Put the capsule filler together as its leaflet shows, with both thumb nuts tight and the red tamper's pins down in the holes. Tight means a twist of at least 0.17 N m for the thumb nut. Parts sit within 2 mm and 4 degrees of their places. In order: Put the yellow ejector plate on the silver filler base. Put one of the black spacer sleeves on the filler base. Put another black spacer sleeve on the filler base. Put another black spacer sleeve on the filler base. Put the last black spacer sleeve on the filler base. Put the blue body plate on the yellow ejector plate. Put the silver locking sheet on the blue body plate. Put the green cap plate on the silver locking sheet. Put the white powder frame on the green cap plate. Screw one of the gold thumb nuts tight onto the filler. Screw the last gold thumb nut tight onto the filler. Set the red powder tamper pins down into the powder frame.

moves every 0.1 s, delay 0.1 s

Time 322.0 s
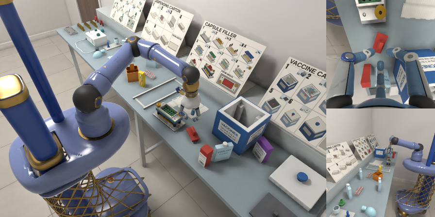C544 R535694435510600502598490519029t500477646i519511646m480511646e467627487

R503501497498481500500
R503501497498482500500
R502502497498482501500e504501498
R502502497498482501500
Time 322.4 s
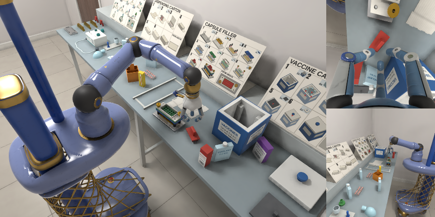C544 R536695434508600502588492547029t500477646i519511646m480511646e469627485

R502501496498481500500
R502501496498481500500e504500497
R502502497498482501500e505502497
R503503497498482501500
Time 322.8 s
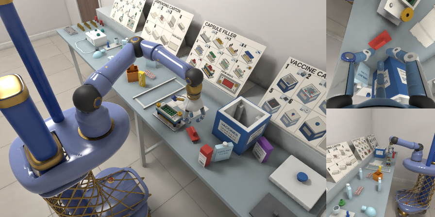C544 R536696432507600501571495570029t500477646i519511646m480511646e471627484

R503503497499481501500
R502503497499481501500e504499497
R502503497499481500500
R502503498499481500500e503501498
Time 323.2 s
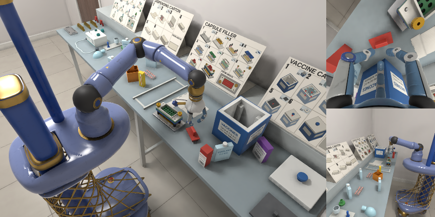C544 R538697431504600501548497588029t500477646i519511646m480511646e473626482

R501503498499482501500
R501504498499482501500
R502504498499481501500e503500498
R502504498499481501500e504502498
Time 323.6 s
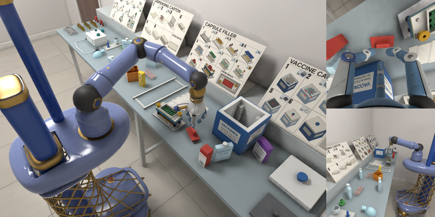C544 R538699430503600501521499598029t500477646i519511646m480511646e474626481

R502505498500482501500e504502498
R501506498500482500500e503501498
R501506499499481500500e502500498
R501506499499481500500e501500499
